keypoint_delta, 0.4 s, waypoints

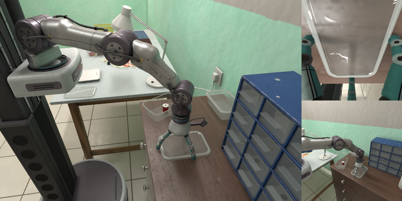R 92 536 488, 0 100 0, -38 0 -93, 119, tips 0 -76 119, 66 38 119, -64 37 120. Camera 543, -1 56 83, 100 2 0

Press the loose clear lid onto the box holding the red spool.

R499443503502500500502500500t500504502i493494504m506496503
